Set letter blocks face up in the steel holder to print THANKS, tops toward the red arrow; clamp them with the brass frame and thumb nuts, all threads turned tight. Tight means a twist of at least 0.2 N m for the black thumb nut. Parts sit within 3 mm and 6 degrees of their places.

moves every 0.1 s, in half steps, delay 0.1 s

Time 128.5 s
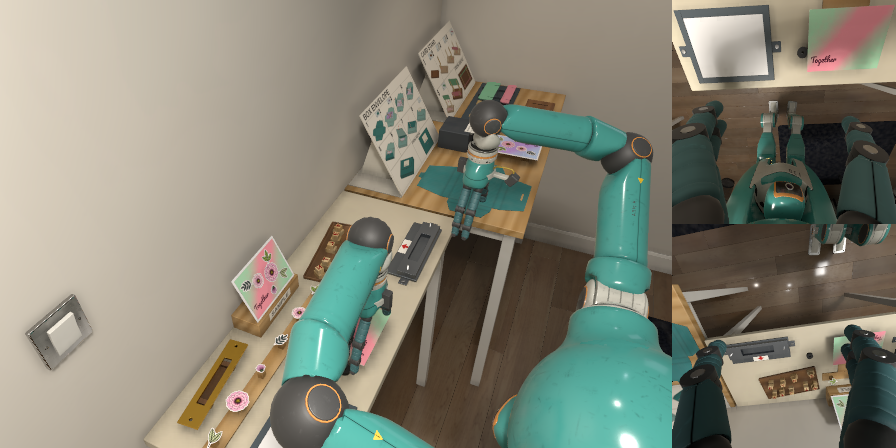C538 R574678479501600499448500414126t500425646i512574647m488574647e646639475 L513689404500600500552500585126t500575645i512426647m488426647e491638333

hold
B500499500
B501497500
B503493500
B505489501
B506486501
B507483501
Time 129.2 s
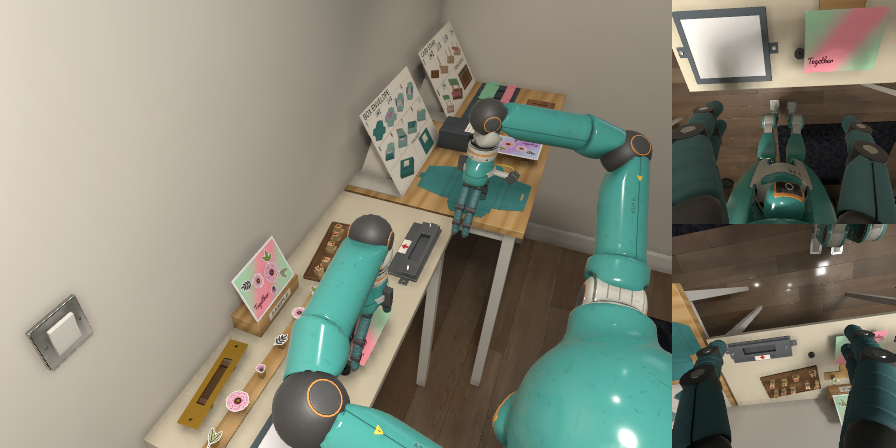C538 R575677482501600499448500414126t500425646i512574647m488574647e646639478 L513689407500600500552500585126t500575645i512426647m488426647e492638336

B508480501
B509477501
B510475501
B511472502
B512470502
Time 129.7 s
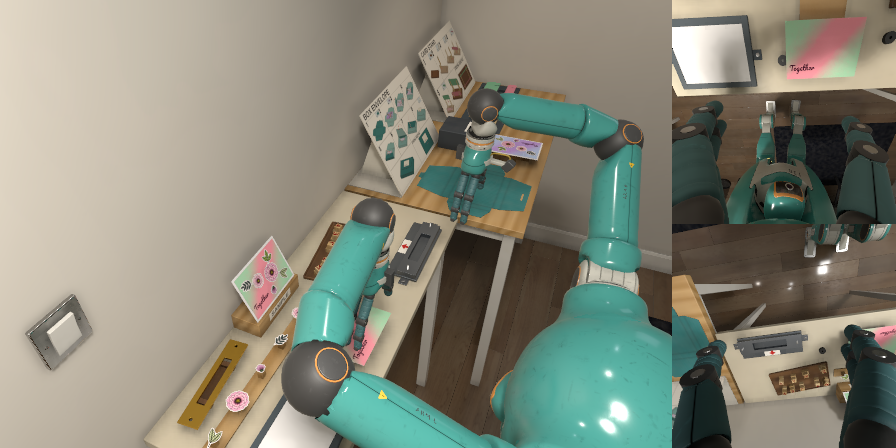C538 R576678496501600499449500414126t500425646i512574647m488574647e648639494 L515689420500600500552500586126t500575645i512426647m488426647e494638351

B513467502
B514466501
B515464502
B515463502
B515462502
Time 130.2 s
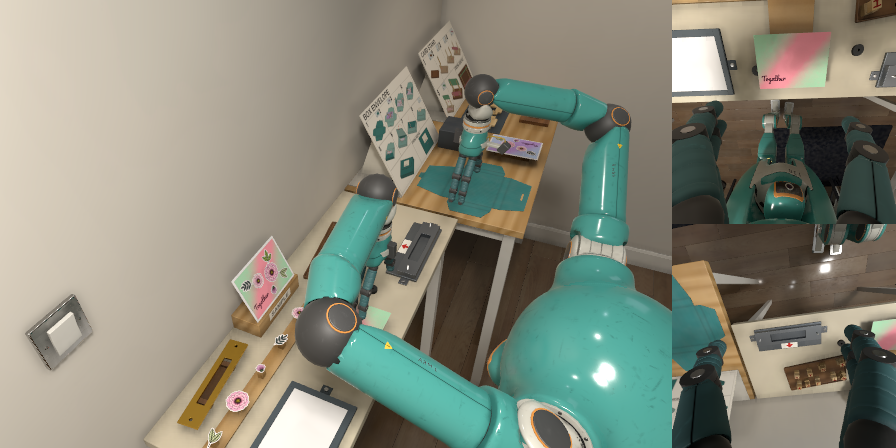C538 R578678515501600499449500414126t500425646i512574647m488574647e650639514 L518689439500600500551500586126t500575645i512426647m488426647e498638370

B516462502
B516462502
B516461502
B516461502
B515462502
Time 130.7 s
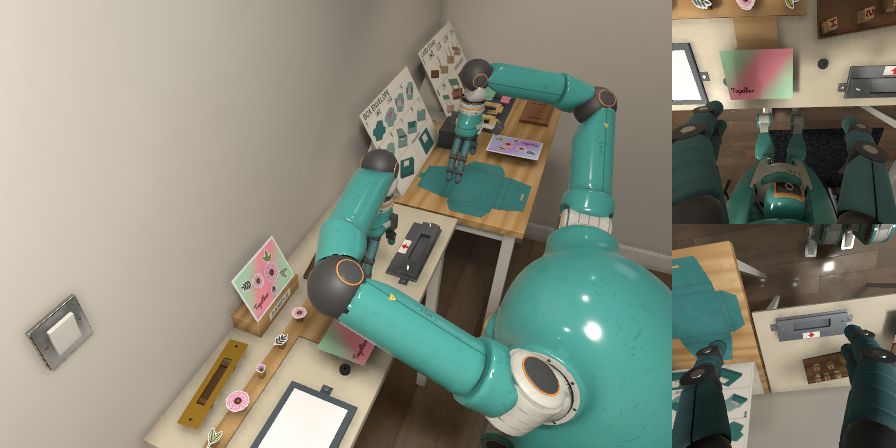C538 R580678535501600499450500413126t500425646i512574647m488574647e652639533 L520689459500600500550500586126t500575645i512426647m488426647e500638388

B515463502
B515464502
B514466502
B513468502
B512469502
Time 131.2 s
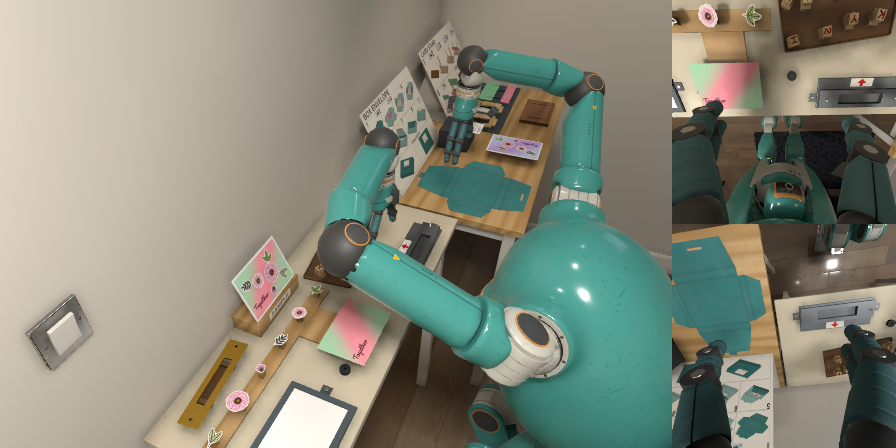C538 R583678559501600499451500413126t500425646i512574647m488574647e654639558 L523689482500600500550500587126t500575645i512426647m488426647e504638412

B511471501
B511474501
B510477501
B508480501
B507483501
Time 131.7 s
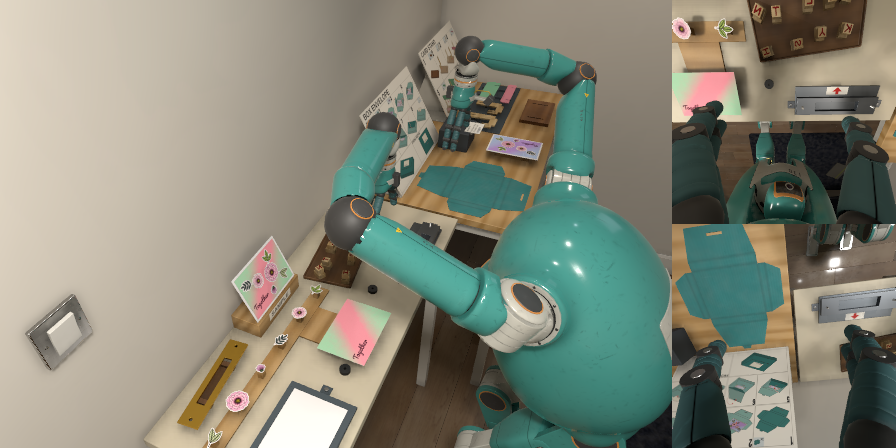C538 R584678573501600499451500413126t500425646i512574647m488574647e655639571 L525689496500600500549500587126t500575645i512426647m488426647e505638424

B506486501
B504489501
B503492500
B502496500
hold
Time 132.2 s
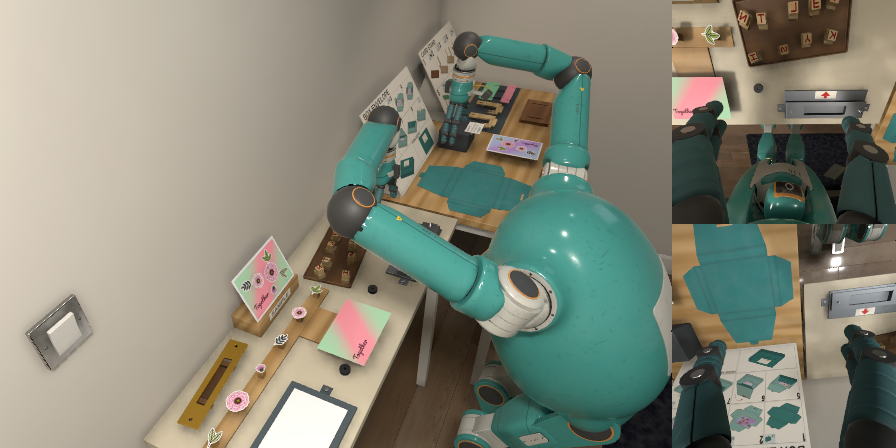C538 R585678580501600499451500413126t500425646i512574647m488574647e656639578 L525689503500600500549500587126t500575645i512426647m488426647e507638431

hold
hold
hold
hold
hold
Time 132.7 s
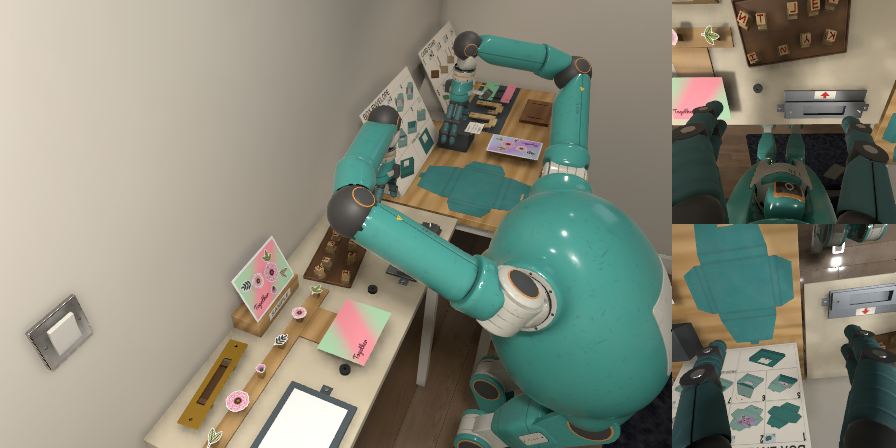C538 R584678580501600499451500413126t500425646i512574647m488574647e656639579 L525689503500600500549500587126t500575645i512426647m488426647e506638432

Re503486489
Re505476482
Re505472479
Re505470476
R500506500t500506500i500494500m500494500e505476479 L497502497t500493500i500507500m500507500
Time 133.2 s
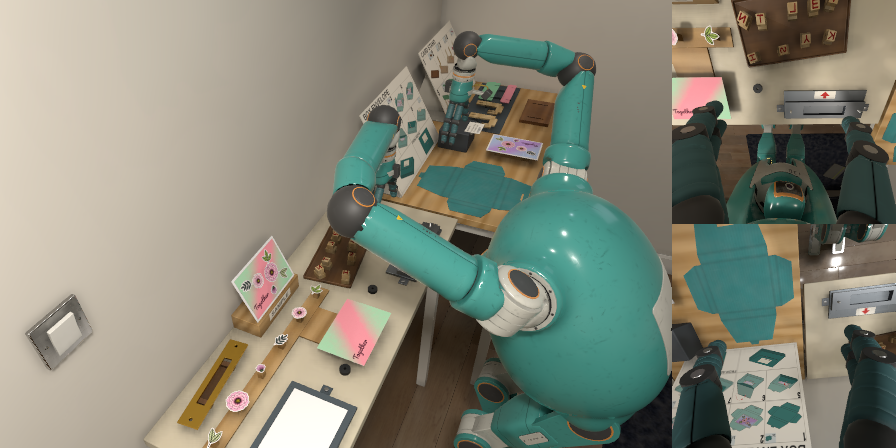C538 R584678580501600499451500413126t500425646i512574647m488574647e657633574 L525689503500600500549500587126t500575645i512426647m488426647e506638432

R502520496500498500500t500512500i500488500m500488500e506496495 L489506485500496500500t500488500i500512500m500512500
R504540493500494500500t500511500i500489500m500489500e511522515 L477512469500490500500t500489500i500511500m500511500
R507570490500488500500t500509499i500490499m500490499e514546530 L462522451500484500500t500491500i500511500m500511500
R510592485500484500500t500507500i500489500m500489500e516560537 L449528436500478500500t500493500i500511500m500511500
R505600479500480500500t500506500i500489500m500489500e512554530 L442532426500470500500t500494500i500511500m500511500
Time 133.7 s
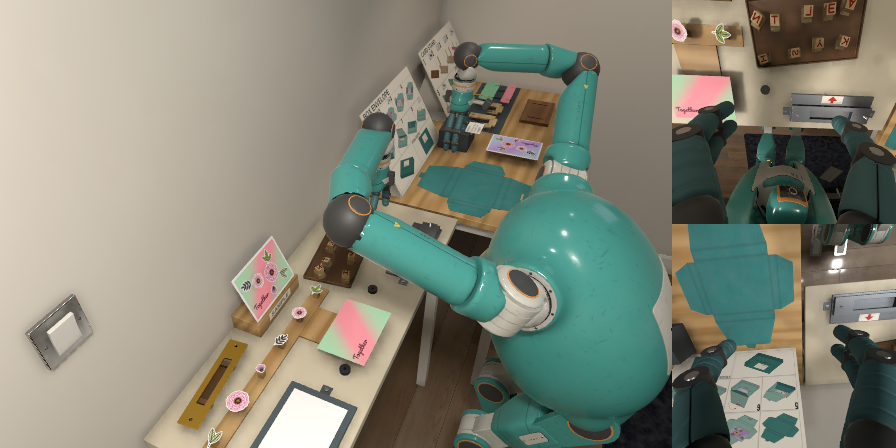C538 R586690579501600499457500410103t500439646i512559647m488559647e660641579 L519692495500600500541500591103t500561646i512441647m488441647e503640420

R498592474500480500500t500506500i500488500m500488500e499552531 L443530427500468500500t500494500i500504500m500504500
R488568473500482500500t500507500i500489500m500489500e477586549 L455524440500474500500t500494500i500504500m500504500
R478546477500486500500t500507500i500489500m500489500e458620561 L466516455500478500500t500498500i500501500m500501500
R474540478500488500500t500508500i500488500m500488500e447612549 L470520462499480499500t500496501i500508500m500508500
R464536470500486500500t500509500i500488500m500488500e432594536 L465518456500476500500t500498500i500502500m500502500
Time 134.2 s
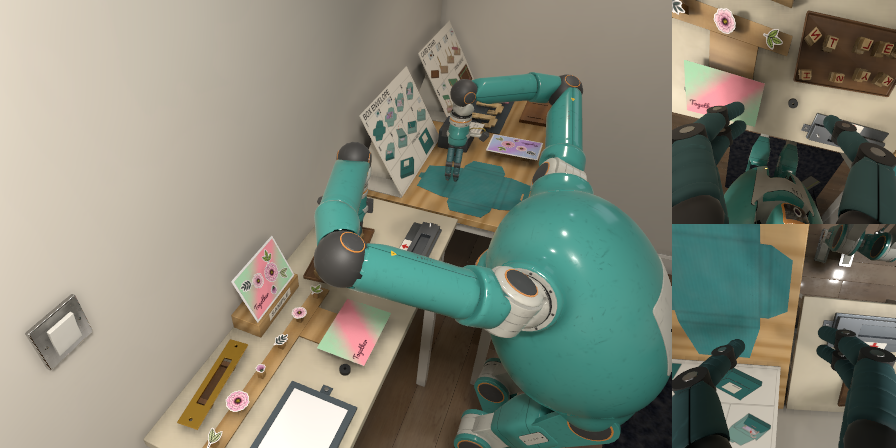C538 R583709572501600499473499404076t500449646i512542647m488542647e653664591 L507699479500600501517499599087t500554646i512449647m488449647e501644403

R442534453500478500500t500509500i500488500m500488500e404580529 L453524437500466500500t500499500
R422528439500472500500t500509500i500495500m500495500e382558520 L443530424500458500500t500490499i500507500m500507500
R412518437500470500500t500509500i500496500m500496500e375532507 L438534421500454500500t500500499i500500499m500500499
R410510439501468501500t500512500e381506496 L438532421501452501500t500500499i500498500m500498500
R410510439501468501500t500503499i500495499m500495499e386492486 L441534421501452501500
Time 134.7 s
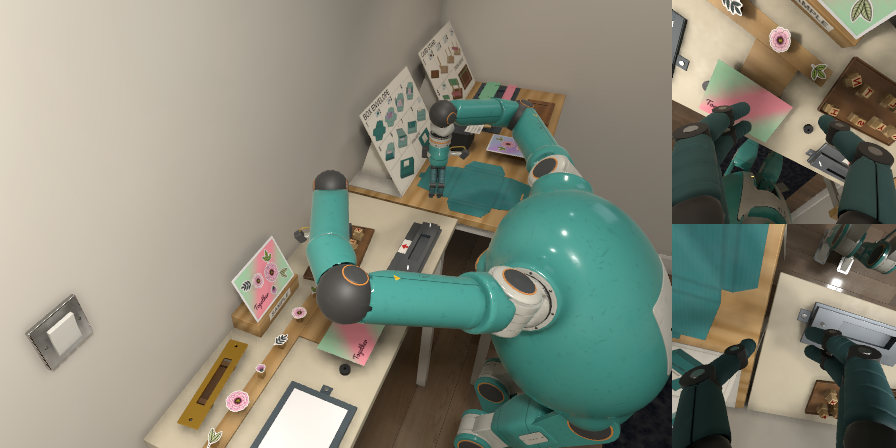C538 R564716558501600500496500400051t500462646i512530647m488530647e623677594 L493707461500600501481499598076t500548646i512455647m488455647e504648384

R410506439499468501500t500502500i500499500m500499500e393488479 L441532421500452500500
R412506440499468501500t500504499i500497499m500497499e396490471 L436532423500452500500
R412508440500468500500t500513497i500493498m500493498e398500464 L433530425501452501500
R410508439500468500500t500504500i500501500m500501500e402492457 L429524430501452501500
R410508439500468503500e413488453 L425522434500454500500
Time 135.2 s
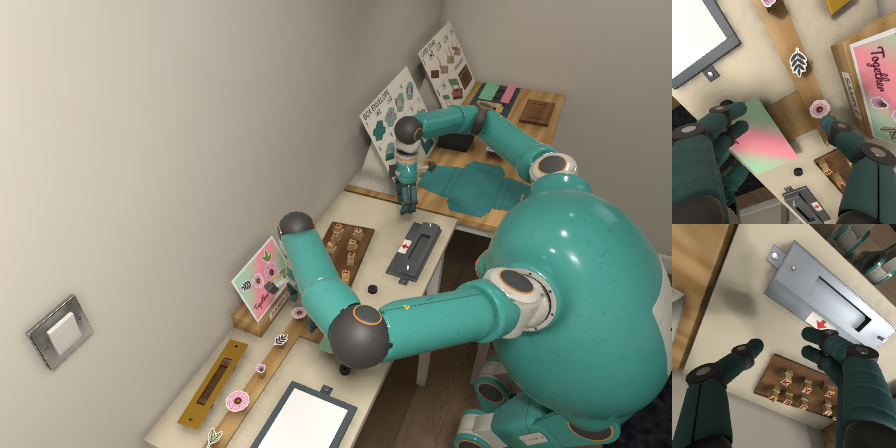C538 R540719541502600500527500404034t500473644i512524645m488524645e594675585 L475715440499600502439498579081t500550645i512451647m488451647e509653371

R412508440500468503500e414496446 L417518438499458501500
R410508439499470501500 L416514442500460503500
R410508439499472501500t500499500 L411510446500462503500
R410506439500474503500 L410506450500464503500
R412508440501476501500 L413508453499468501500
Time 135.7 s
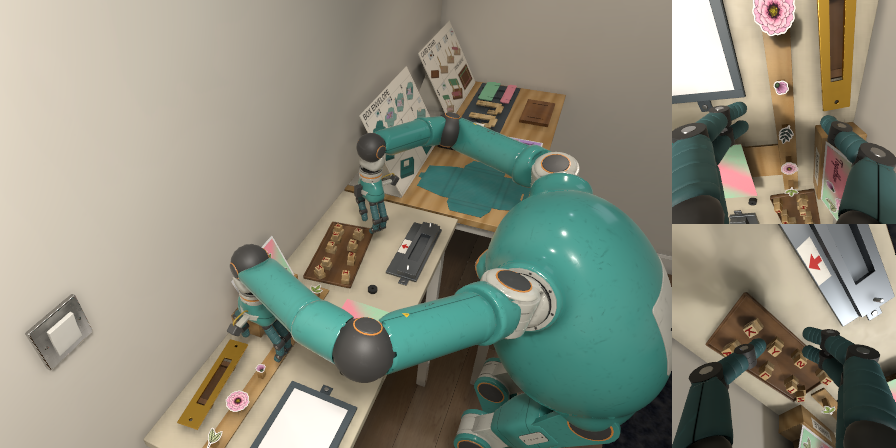C538 R516721524501600500553499415040t500471645i512528646m488528646e571675567 L452719423498600502413497550081t500550645i512451647m488451647e507656372

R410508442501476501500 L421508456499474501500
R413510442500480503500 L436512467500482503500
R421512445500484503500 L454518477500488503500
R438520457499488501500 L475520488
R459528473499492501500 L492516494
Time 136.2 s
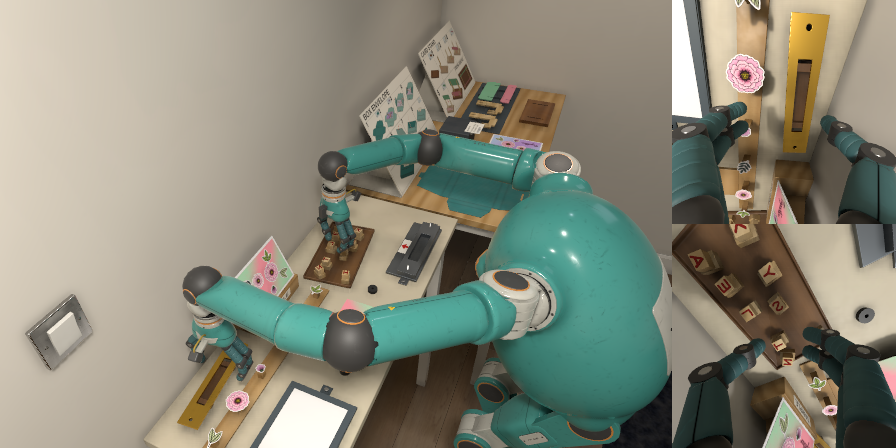C538 R493724508501600500568500427041t500470645i512528646m488528646e556675543 L435723414497600502405497532081t500550645i512451647m488451647e503660379

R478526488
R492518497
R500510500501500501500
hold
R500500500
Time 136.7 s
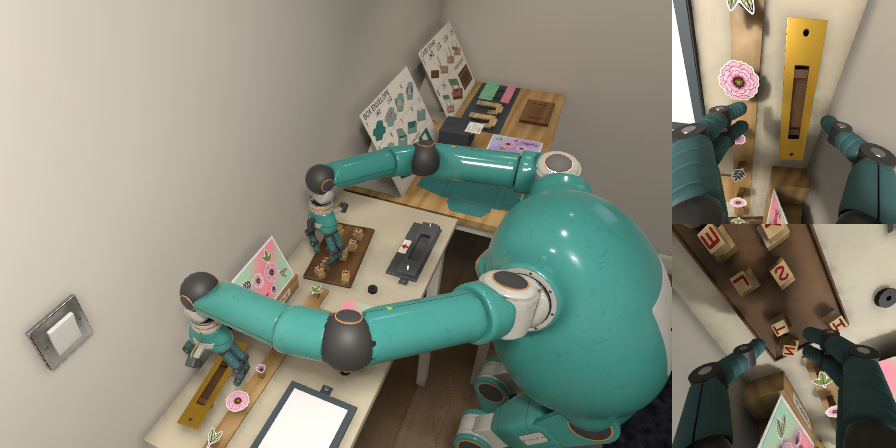C538 R489729505500600500570500428041t500470645i512528646m488528646e555677539 L435724414497600501405496532081t500550645i512451647m488451647e503660378

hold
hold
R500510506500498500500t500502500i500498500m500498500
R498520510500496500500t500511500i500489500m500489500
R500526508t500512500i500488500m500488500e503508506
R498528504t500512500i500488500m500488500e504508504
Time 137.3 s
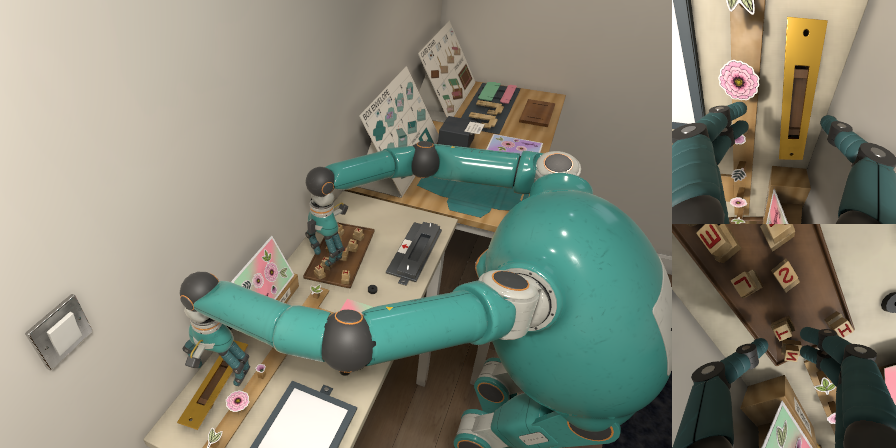C538 R489732507500600500571500430025t500479645i512521647m488521647e555679540 L435724414497600501406496533081t500550645i512451647m488451647e503660378

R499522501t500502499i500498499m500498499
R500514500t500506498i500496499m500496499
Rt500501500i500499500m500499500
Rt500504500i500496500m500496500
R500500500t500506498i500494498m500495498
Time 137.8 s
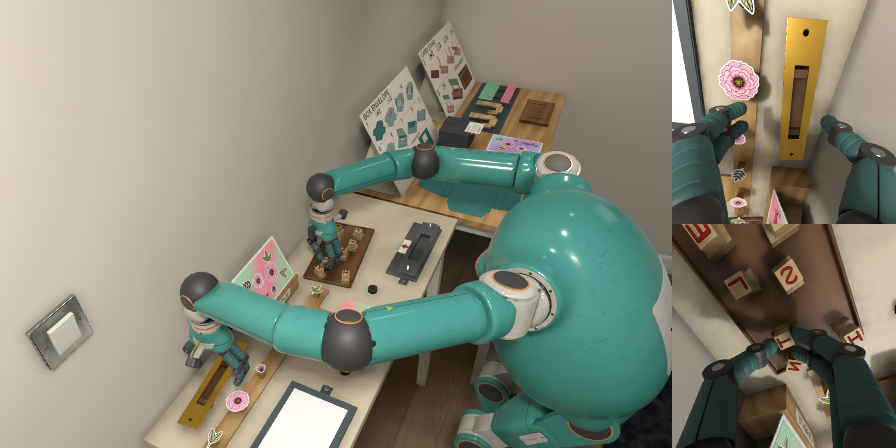C538 R488736507500600500571500430014t500485645i512516646m488515646e555680540 L435724414497600501406496533081t500550645i512451647m488451647e503660378

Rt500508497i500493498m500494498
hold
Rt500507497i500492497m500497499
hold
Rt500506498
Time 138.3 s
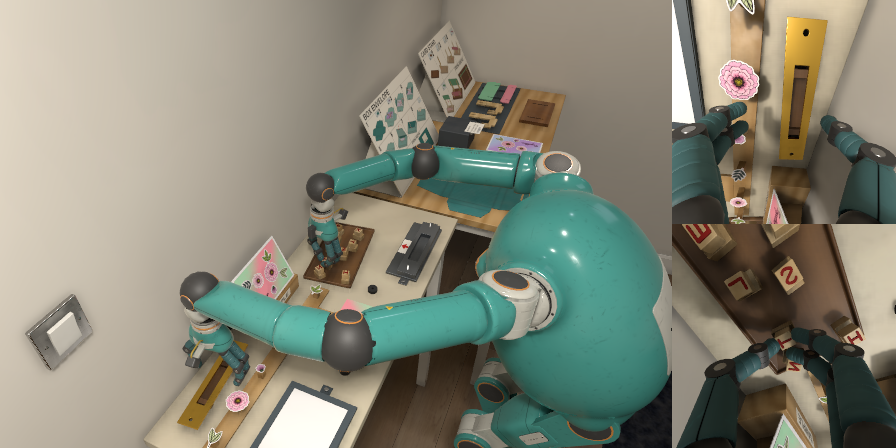C538 R488736507500600500571500429008t500487644i512516646m488509644e555680540 L435724414497600501406496533081t500550645i512451647m488451647e503660378

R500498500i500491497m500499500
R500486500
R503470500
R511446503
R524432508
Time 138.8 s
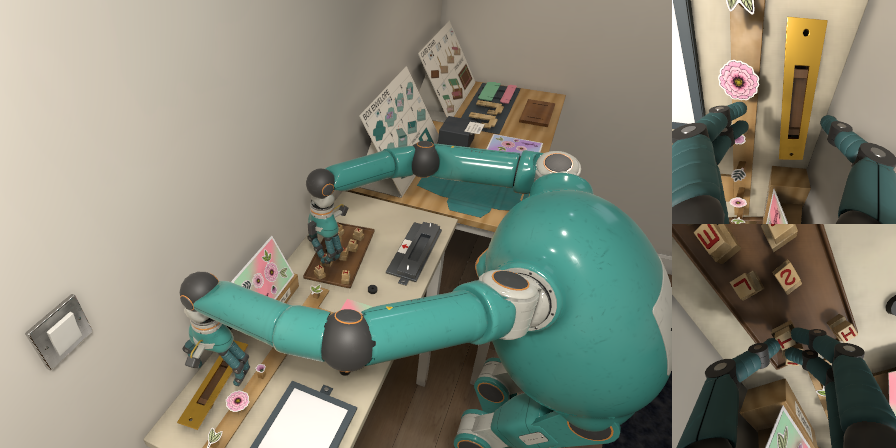C538 R489729507500600500571500430007t500487644i512516646m488508644e556677541 L435724414497600501406496533081t500550645i512451647m488451647e503660378

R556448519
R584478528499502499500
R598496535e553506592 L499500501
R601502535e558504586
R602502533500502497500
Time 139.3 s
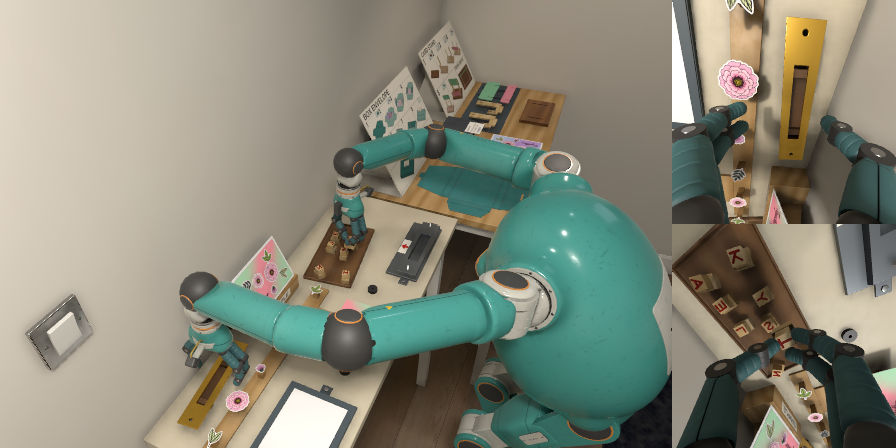C538 R511722515500600500570500429007t500487644i512516646m488508644e567675562 L434724414497600501406496533081t500550645i512451647m488451647e502660379

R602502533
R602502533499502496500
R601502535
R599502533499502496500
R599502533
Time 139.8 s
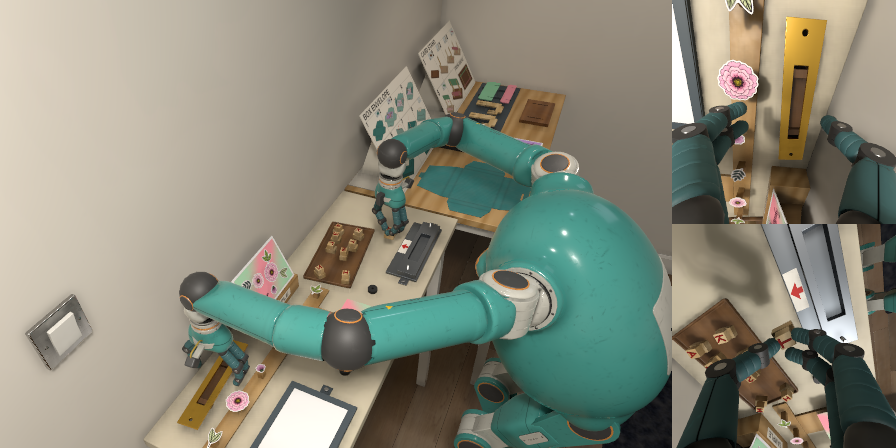C538 R538722524501600499569499428007t500487644i512516646m488508644e585677580 L434724414497600501406496533081t500550645i512451647m488451647e502660379

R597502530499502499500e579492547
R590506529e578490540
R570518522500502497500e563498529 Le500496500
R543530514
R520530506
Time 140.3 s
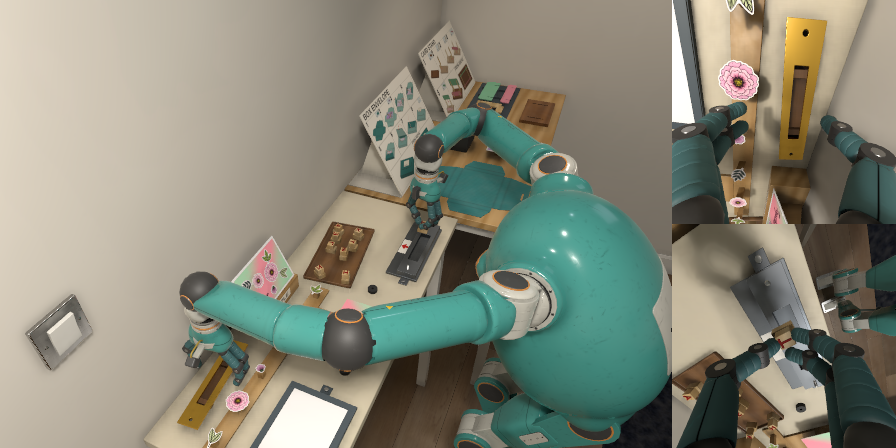C538 R559726531502600499568498427007t500487644i512516646m488508644e603676589 L434724414496600501406496533081t500550645i512451647m488451647e503660379

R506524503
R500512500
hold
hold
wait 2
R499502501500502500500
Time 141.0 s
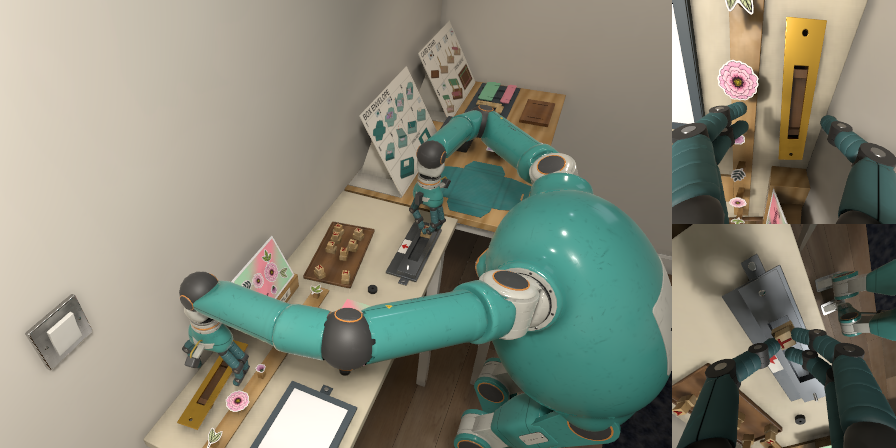C538 R559729531502600499568498427007t500487644i512516646m488508644e604678590 L434724414497600501406496533081t500550645i512451647m488451647e503660379

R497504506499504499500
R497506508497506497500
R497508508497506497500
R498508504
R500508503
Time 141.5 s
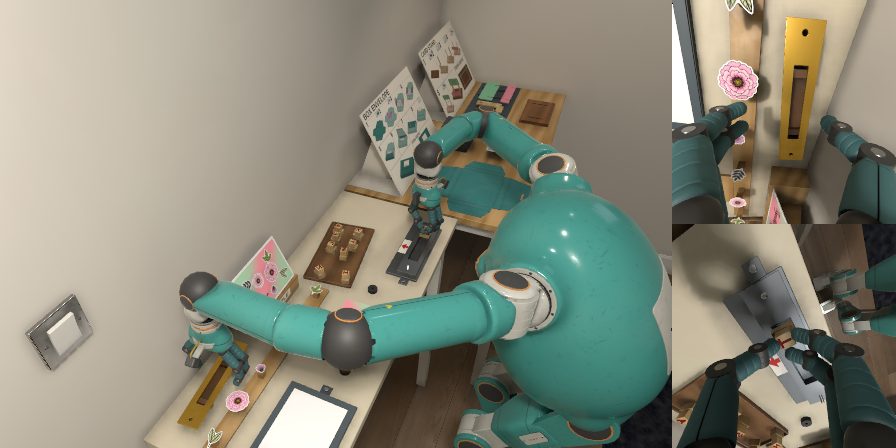C538 R559730533504600497565495424007t500487644i512516646m488508644e605679590 L434724414497600501406496533081t500550645i512451647m488451647e503660379

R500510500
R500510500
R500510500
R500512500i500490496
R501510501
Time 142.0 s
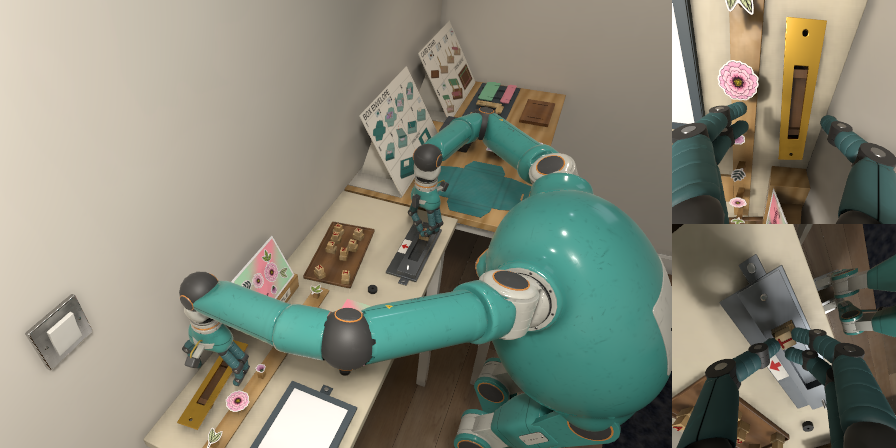C538 R559733533504600498565495424007t500487644i512516646m488508644e606680590 L434724414497600501406496533081t500550645i512451647m488451647e503660379

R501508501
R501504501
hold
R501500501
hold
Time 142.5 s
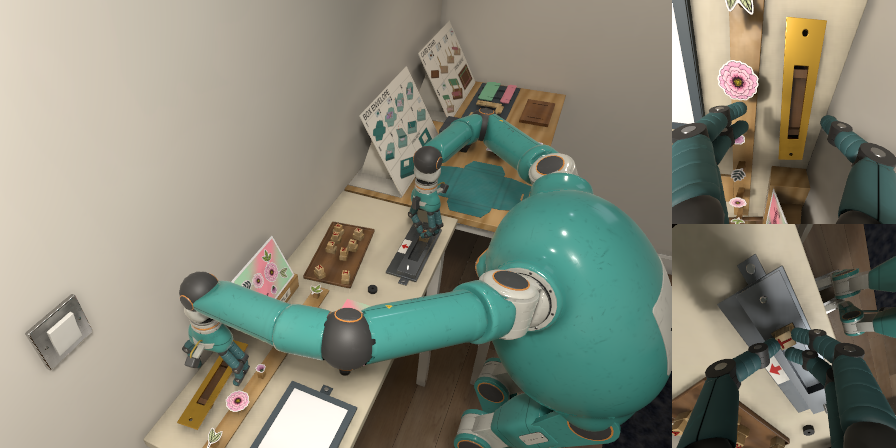C538 R559734533504600498565496424007t500487644i512516646m488508644e606681590 L434724414497600501406496533081t500550645i512451647m488451647e503660379

hold
Ri500491497
R500502500t500502499i500496499
Rt500499500i500501500
Rt500498500i500502500m500502500
Rt500497500i500503500m500504500
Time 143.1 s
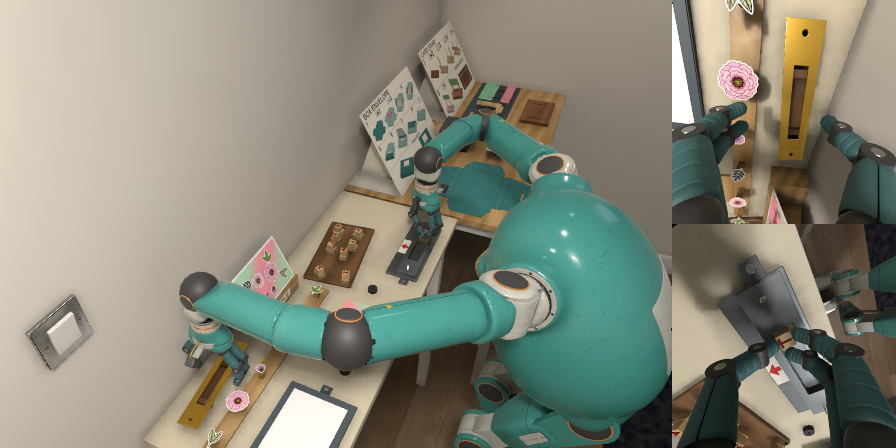C538 R559734533504600498565496424009t500486644i512517647m488508644e606681590 L434724414497600501406496533081t500550645i512451647m488451647e503660379

R499498501t500496500i500504500m500505500
R500486500t500490501i500509500m500512502
R497470497500502500500t500487501i500509500m500515502
R481454488500510500500i500507500m500514502
R461446476500522500500
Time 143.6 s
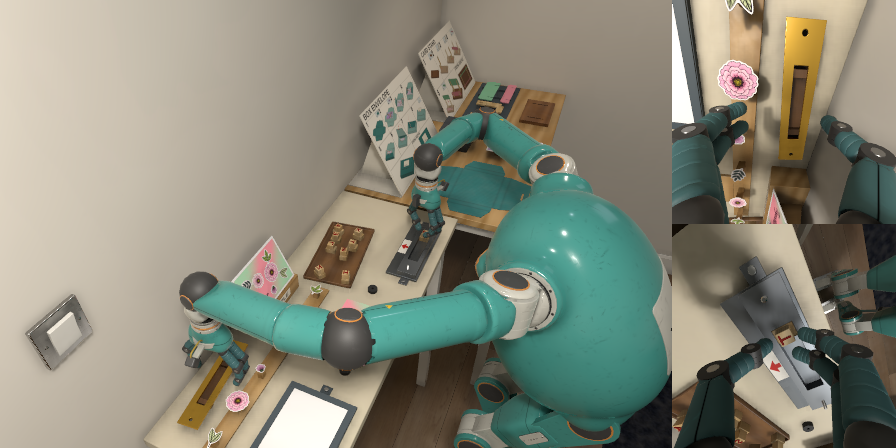C538 R559731533504600498564495424028t500477645i512525647m488519645e606680590 L434724414497600501406496533081t500550645i512451647m488451647e503660379

R438462460501536501500m500505501
R418486448501548501500t500499500i500501500
R411498443501556501500e410496447
R411500443501562501500
R411500443501566501500
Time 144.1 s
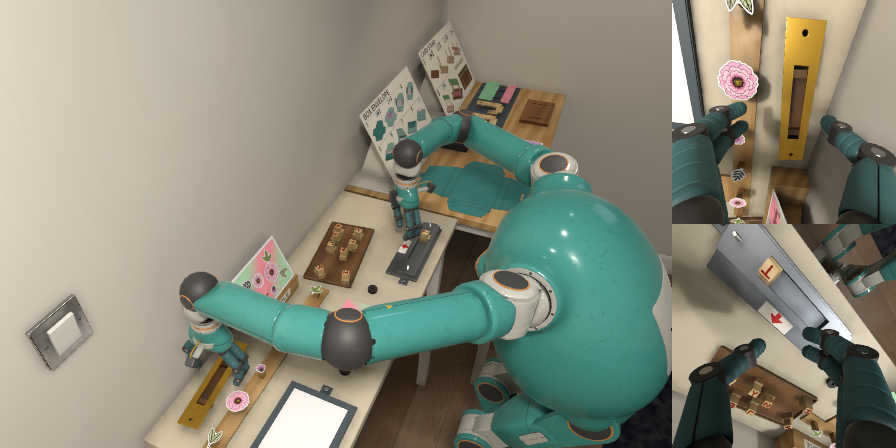C538 R541724522503600498533497406040t500471645i512528647m488528647e586677581 L434724414497600501405496532081t500550645i512451647m488451647e502660379

R411500443501566501500
R410498444501564504500
R411500443503560503500
R413500445501554501500
R420504449501546501500
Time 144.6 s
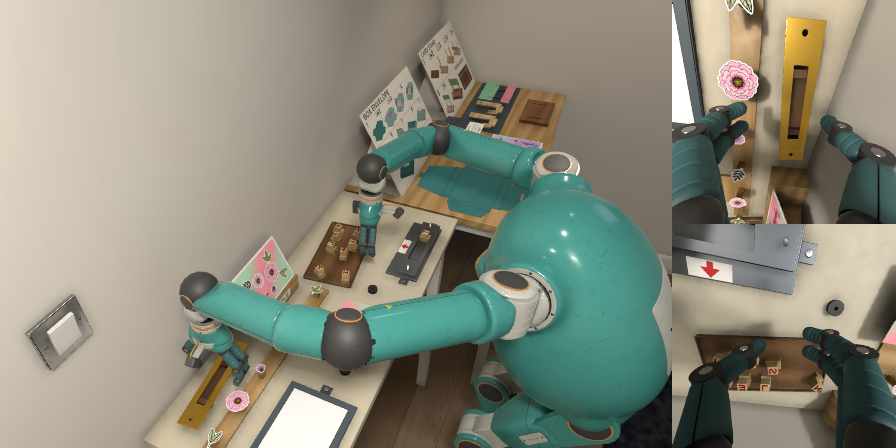C538 R515724504501600499469500405040t500471645i512528647m488528647e563676557 L434724414497600501406496533081t500550645i512451647m488451647e503660379

R435514459500534503500
R453522470500522503500
R475524485
R490520495e496504493
R499512501e501500501
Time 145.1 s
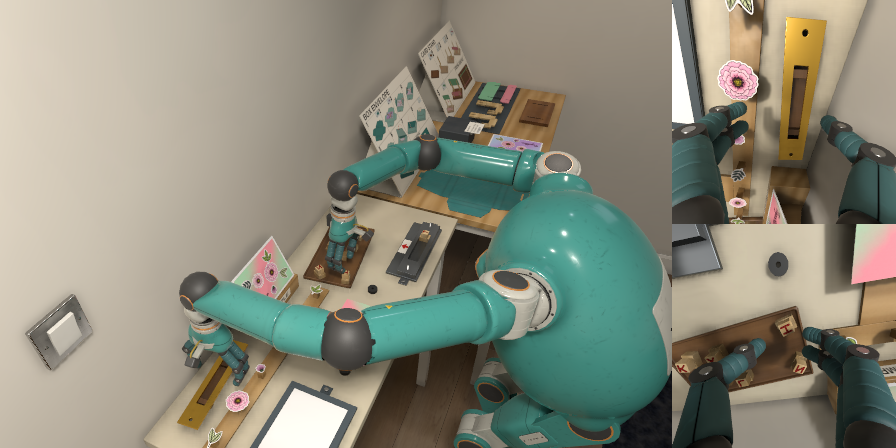C538 R502728496500600500448500415040t500471645i512528647m488528647e557677545 L434724414497600501406496533081t500550645i512451647m488451647e503660379

Re501498501
hold
R500502500
hold
hold
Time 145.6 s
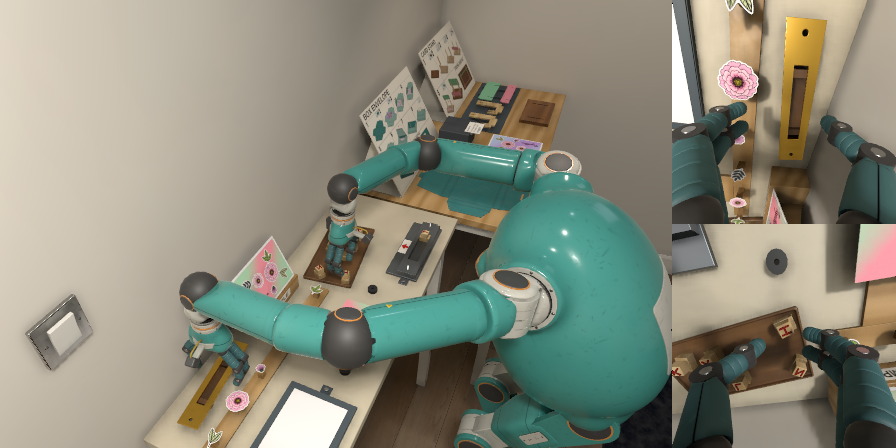C538 R501729496500600500448500415040t500471645i512528647m488528647e557677546 L434724414497600501406496533081t500550645i512451647m488451647e502660379

R500510497t500508500i500491500m500491500
R502520496500498500500t500512500i500488500m500488500
R502524496t500512500i500488500m500488500
R501524499t500502499i500498499m500498499
R501520499t500505499i500496499m500495499
R501512499t500501500i500499500m500499500
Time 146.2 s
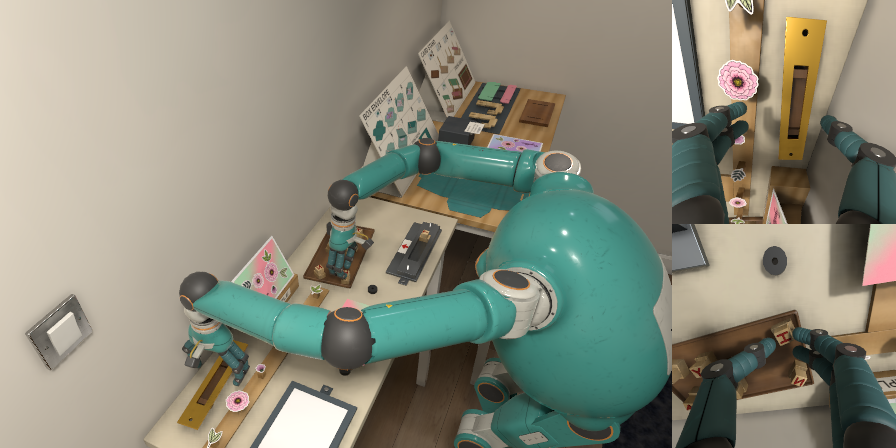C538 R502735495500600500449500414019t500481645i512518646m488517646e557680545 L434724414497600501406496533081t500550645i512451647m488451647e503660379

R500506500t500505499i500496499m500496499
Rt500506498i500495499m500495499
Rt500509497i500493498m500493498
Rt500507497
Rt500506498i500492498m500496499
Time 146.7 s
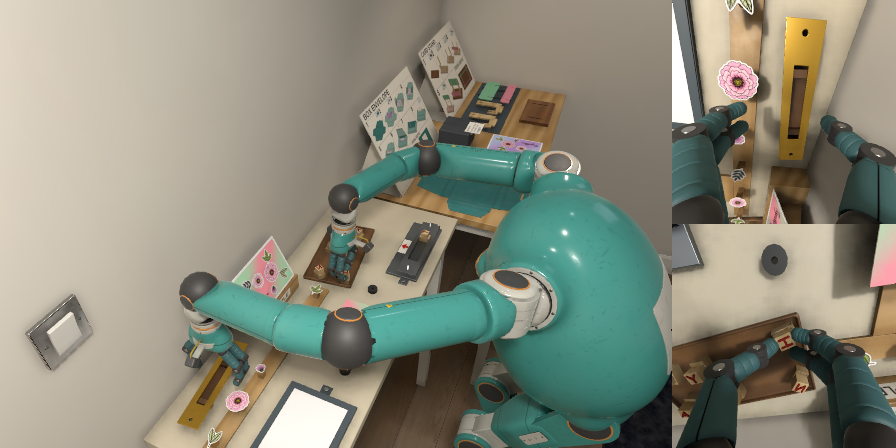C538 R502736495500600500449500414010t500486644i512515646m488512645e558681546 L434724414497600501406496533081t500550645i512451647m488451647e503660379

Ri500491497
hold
Rt500506498
R500498500i500491497m500499500
R500486500
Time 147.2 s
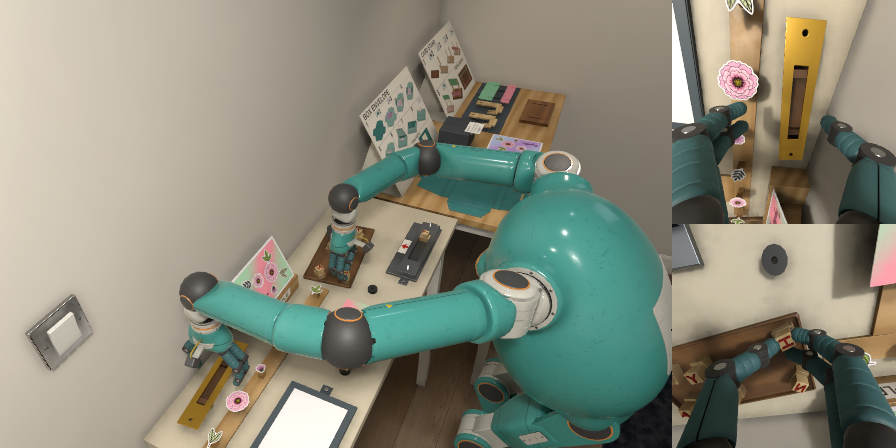C538 R502736495500600500449500414007t500487644i512515646m488508644e558681546 L434724414497600501406496533081t500550645i512451647m488451647e503660379

R501468501500498500500
R511446506500490500500
R528436515499480499500
R555456533500466500500
R580482548500452500500e544492579
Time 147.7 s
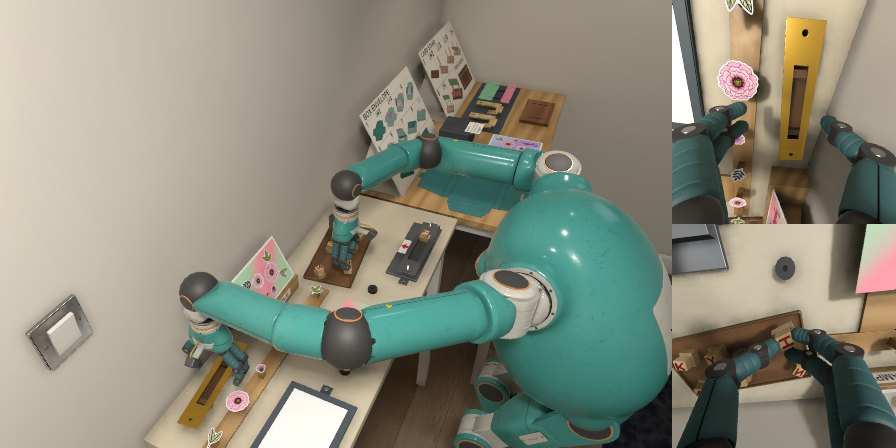C538 R506724498500600499459499409007t500487644i512515646m488507644e561675552 L434724414497600501406496533081t500550645i512451647m488451647e503659379

R590498553499442499500e554500584
R591500554500436497500
R590498553501432499500
R591502554500430497500
R591502554500432497500
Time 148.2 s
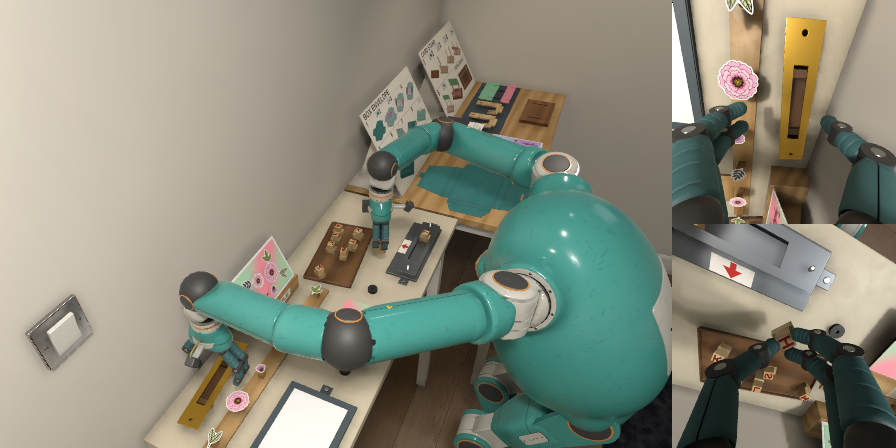C538 R530723512500600499515499401007t500487644i512515646m488507644e577676573 L434724414497600501406496533081t500550645i512451647m488451647e503660379

R591502554500434497500
R587502550500442497500
R582504547500452497500
R561518536499466499500
R539530524499480499500e546506520
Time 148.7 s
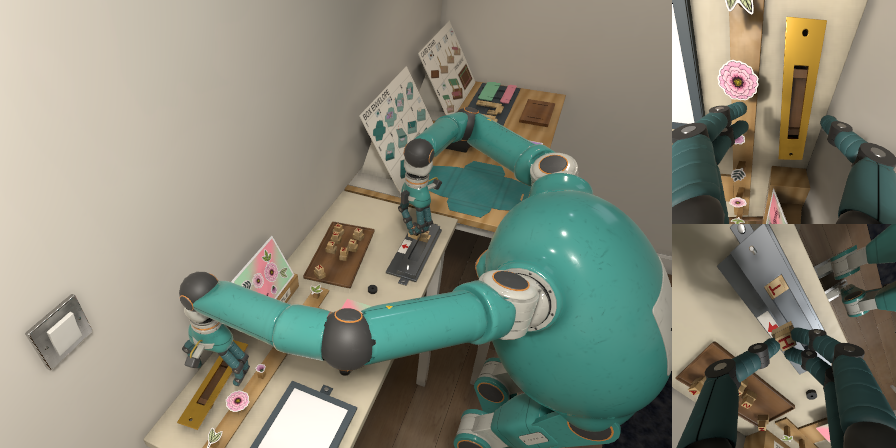C538 R554724526502600499563498423007t500487644i512515646m488507644e598677587 L434724414497600501406496533081t500550645i512451647m488451647e503660379

R519530512
R506522503501498499500i500490497
R500512500
R499504499
hold
